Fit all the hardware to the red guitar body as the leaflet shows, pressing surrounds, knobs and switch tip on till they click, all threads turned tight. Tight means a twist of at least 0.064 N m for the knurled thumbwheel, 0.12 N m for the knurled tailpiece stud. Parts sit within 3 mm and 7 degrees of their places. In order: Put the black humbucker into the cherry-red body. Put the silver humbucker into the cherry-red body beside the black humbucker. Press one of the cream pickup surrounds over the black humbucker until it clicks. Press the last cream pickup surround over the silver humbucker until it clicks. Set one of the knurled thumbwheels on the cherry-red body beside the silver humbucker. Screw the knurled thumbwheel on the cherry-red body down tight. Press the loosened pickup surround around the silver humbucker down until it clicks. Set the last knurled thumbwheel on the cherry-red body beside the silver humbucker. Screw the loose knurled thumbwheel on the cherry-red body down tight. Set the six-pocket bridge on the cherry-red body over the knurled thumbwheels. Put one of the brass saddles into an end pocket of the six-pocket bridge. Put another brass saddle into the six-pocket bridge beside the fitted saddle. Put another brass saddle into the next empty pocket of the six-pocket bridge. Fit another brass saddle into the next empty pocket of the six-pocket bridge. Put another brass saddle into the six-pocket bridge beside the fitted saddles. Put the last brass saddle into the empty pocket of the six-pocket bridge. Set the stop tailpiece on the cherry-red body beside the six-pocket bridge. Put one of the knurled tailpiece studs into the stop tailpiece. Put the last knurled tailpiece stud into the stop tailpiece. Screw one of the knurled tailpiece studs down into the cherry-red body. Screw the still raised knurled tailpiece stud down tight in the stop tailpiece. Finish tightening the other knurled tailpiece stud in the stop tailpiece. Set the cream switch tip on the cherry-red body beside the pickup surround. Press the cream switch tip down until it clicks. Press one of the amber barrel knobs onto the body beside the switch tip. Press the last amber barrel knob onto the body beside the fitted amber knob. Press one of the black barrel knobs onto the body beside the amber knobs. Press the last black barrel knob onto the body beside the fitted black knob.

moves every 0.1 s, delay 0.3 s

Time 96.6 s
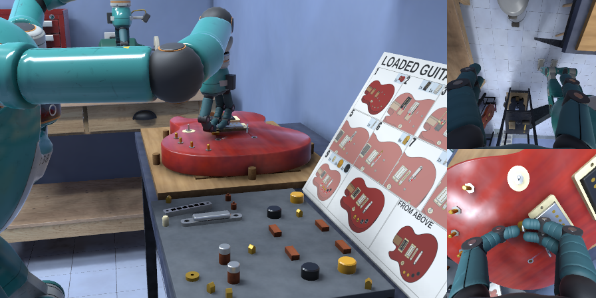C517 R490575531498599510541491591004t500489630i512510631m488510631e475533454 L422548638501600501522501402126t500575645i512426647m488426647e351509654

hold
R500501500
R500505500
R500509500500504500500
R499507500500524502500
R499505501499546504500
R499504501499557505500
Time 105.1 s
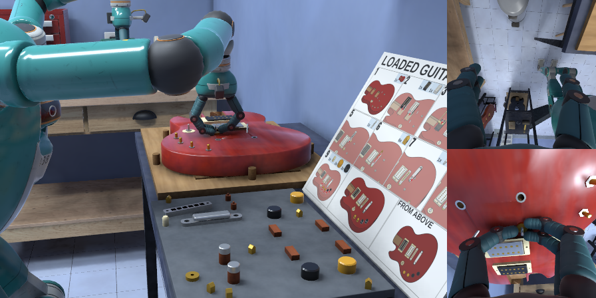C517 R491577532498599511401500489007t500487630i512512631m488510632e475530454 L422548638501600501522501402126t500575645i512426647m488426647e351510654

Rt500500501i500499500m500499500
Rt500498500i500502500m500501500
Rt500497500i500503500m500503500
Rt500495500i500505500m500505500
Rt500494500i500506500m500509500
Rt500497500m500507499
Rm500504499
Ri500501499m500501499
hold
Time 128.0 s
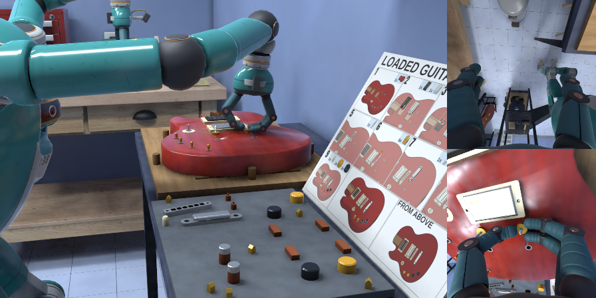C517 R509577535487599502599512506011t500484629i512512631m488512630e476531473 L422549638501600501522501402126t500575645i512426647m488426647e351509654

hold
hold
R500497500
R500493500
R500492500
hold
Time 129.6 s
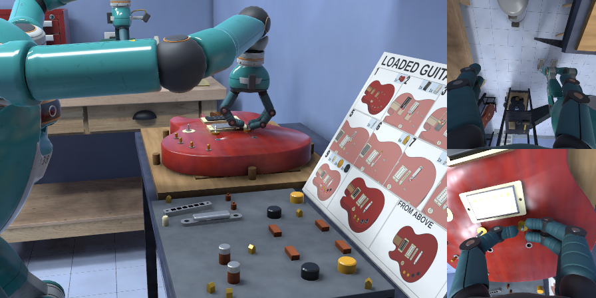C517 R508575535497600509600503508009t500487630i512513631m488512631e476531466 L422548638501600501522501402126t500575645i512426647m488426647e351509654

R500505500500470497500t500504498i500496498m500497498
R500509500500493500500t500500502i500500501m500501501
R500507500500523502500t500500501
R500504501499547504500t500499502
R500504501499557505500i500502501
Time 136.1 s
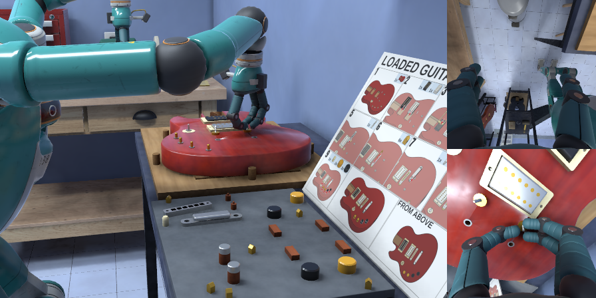C517 R508576535498599510566493575003t500489630i512510631m488509630e476532464 L422548638501600501522501402126t500575645i512426647m488426647e351509654

R499505502499557505500m500500501
R500505502499559506500
R500505502499560506500t500500501i500499499
R501505502498560506500t500502499i500497499m500498500
R501505502498560506500t500504498i500495498m500497499
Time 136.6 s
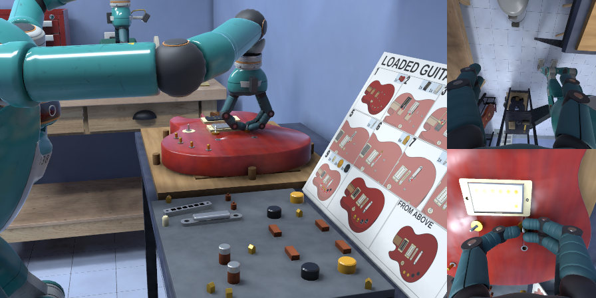C517 R508577535498599511599500517003t500490628i512509630m488509629e476532464 L422548638501600501522501402126t500575645i512426647m488426647e351509654

R501504501499560505500i500496498
R501504502499560505500
R501503501499560505500t500501500i500500501m500499501
R501503501499559505500
R501503501499559506500t500500501i500501502m500500502e500497501
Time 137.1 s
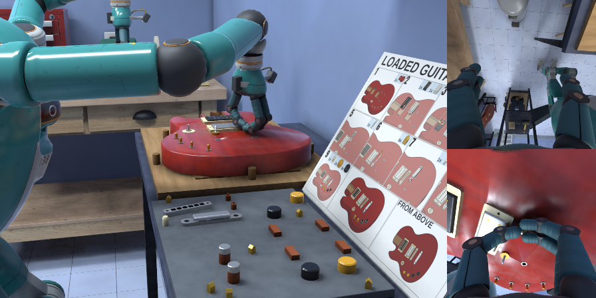C517 R509577536498599510559509420000t500491628i512505628m488507628e476532465 L422549638501600501522501402126t500575645i512426647m488426647e351509654

R501504500499560506500
R501504500499560506500t500499501
R502504500499560506500m500500501
R502504499498560505500
R501504499498560505500i500504502m500501501
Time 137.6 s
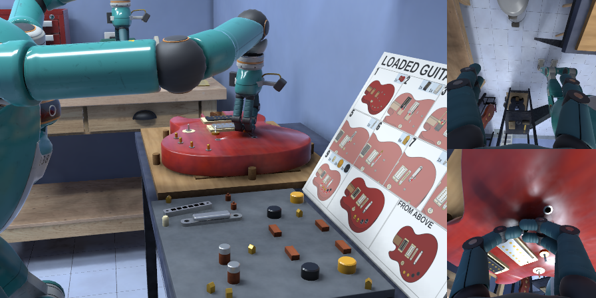C517 R509577536498599511454508412000t500491628i512505628m488508629e476531465 L422548638501600501522501402126t500575645i512426647m488426647e351509654

R500504499499559505500
R500504499499559506500
R500504499499560506500
R500504499499560505500t500498502
R500504499499560505500
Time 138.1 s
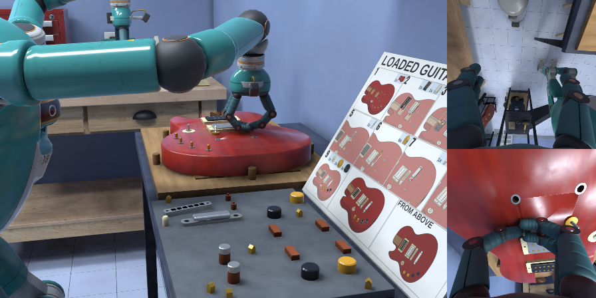C517 R510577535498599510400498501000t500492627i512506628m488508630e476531465 L422548638501600501522501402126t500575645i512426647m488426647e351509654

R499504499498560506500
R499504499498560506500
R499504500499560505500
R499503500499556505500
R499499500499535504500
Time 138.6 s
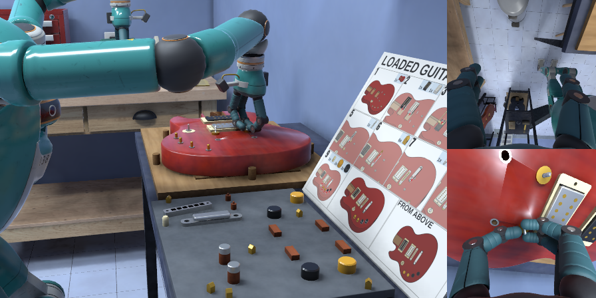C517 R509577534498599510457490590000t500492628i512507629m488508629e476530464 L422548638501600501522501402126t500575645i512426647m488426647e351509654

R500495500499509501500
R501495500500478498500
R501497500501454496500m500501500
R501500500501444496500t500499500
R501500501501441495500
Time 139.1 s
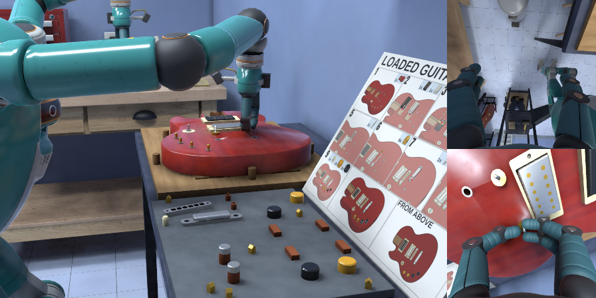C517 R509576534498600510513491599001t500490629i512509630m488509630e476530464 L422549638501600501522501402126t500575645i512426647m488426647e351509654

R501500501502441495500
R501500501501441495500
R501500501501441495500
R501500502501441495500
R500500501501441495500
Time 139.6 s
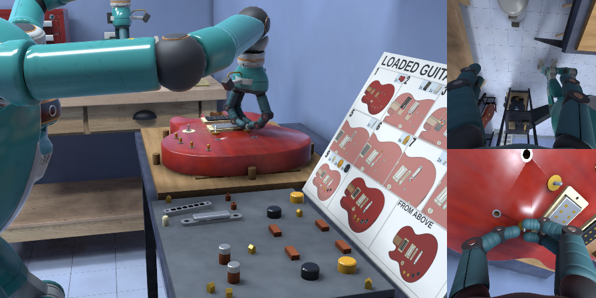C517 R509575535498599510420492560003t500489629i512509630m488510630e476530464 L422548638501600501522501402126t500575645i512426647m488426647e351509654

R500500501501441495500
R499500502502441495500
R499500502502441495500
R499500501501441494500
R499500501501441494500
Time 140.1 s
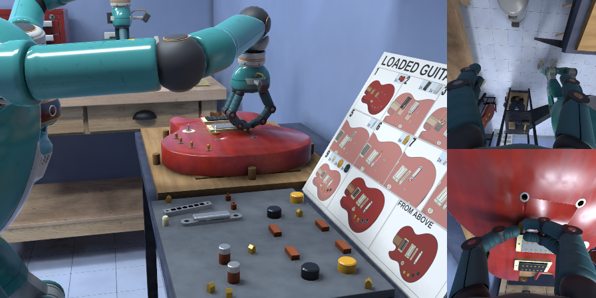C517 R510575535498599510411502455003t500489629i512509630m488510630e476530466 L422548638501600501522501402126t500575645i512426647m488426647e351509654

R498500501501441495500
R498500500501441495500
R498500500501441495500
R499500499501442495500
R499500499501441495500
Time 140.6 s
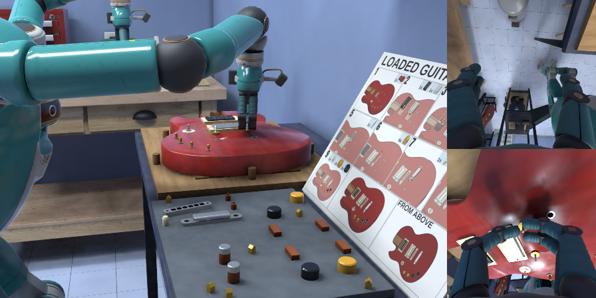C517 R509575536498599510501510400003t500489629i512509630m488510630e476531466 L422548638501600501522501402126t500575645i512426647m488426647e351509654

R499500499501441495500
R499500499501441495500
R500500498501441495500
R500501498501441496500
R500501498501441496500
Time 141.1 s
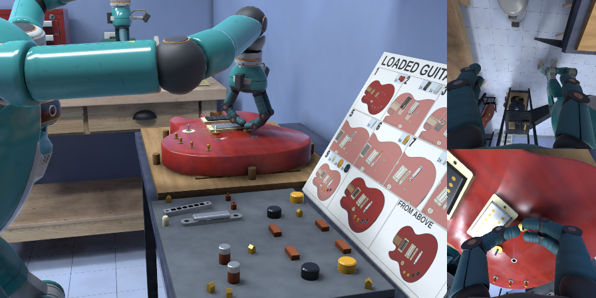C517 R508575536498599510590506456003t500489629i512509630m488510630e476531465 L422548638501600501522501402126t500575645i512426647m488426647e351509654

R501500499501441495500
R501500499501446495500
R500500499501466497500
R500500499501487499500
hold
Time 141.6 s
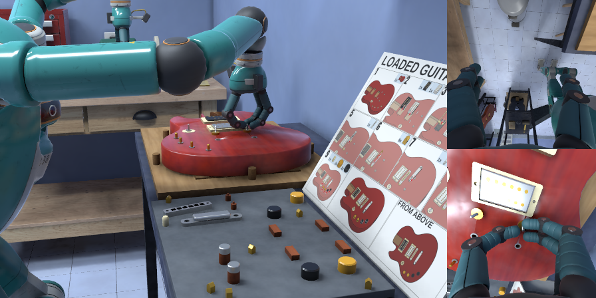C517 R508575535498599510580496560003t500489629i512509630m488510630e476532465 L422548638501600501522501402126t500575645i512426647m488426647e351509654

hold
R500506500
R500510500500504501500
R500508501499525502500
R500505501498547504500t500500501m500500501
